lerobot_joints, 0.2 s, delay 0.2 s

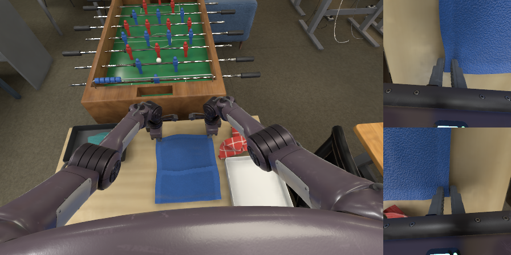R joints 45 -2 -22 17 -31 -59 -47, 568 -127 15, -5 0 -100, 100 1 -5, 11. L joints 42 -3 -19 22 -26 -63 -51, 568 120 15, -5 0 -100, -100 0 5, 12. Torso joints 878. Base. Camera 123 -5 814, 52 -4 -85, -7 -100 0
{"right_j1.pos": 44.7, "right_j2.pos": -2.0, "right_j3.pos": -22.2, "right_j4.pos": 17.3, "right_j5.pos": -31.0, "right_j6.pos": -59.4, "right_j7.pos": -46.5, "right_grip.pos": 10, "left_j1.pos": 41.7, "left_j2.pos": -2.7, "left_j3.pos": -19.2, "left_j4.pos": 22.0, "left_j5.pos": -25.7, "left_j6.pos": -62.9, "left_j7.pos": -50.8, "left_grip.pos": 11, "t1.pos": 878.2, "forward.pos": 0.0, "left.pos": 0.0, "turn_left.pos": 0.0}

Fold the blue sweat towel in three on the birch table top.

{"right_j1.pos": 41.0, "right_j2.pos": -0.1, "right_j3.pos": -23.5, "right_j4.pos": 23.7, "right_j5.pos": -34.7, "right_j6.pos": -60.5, "right_j7.pos": -42.1, "right_grip.pos": 5, "left_j1.pos": 38.8, "left_j2.pos": -1.7, "left_j3.pos": -19.6, "left_j4.pos": 26.3, "left_j5.pos": -27.7, "left_j6.pos": -64.2, "left_j7.pos": -48.5, "left_grip.pos": 6, "t1.pos": 877.3, "forward.pos": 0.0, "left.pos": 0.1, "turn_left.pos": 0.0}
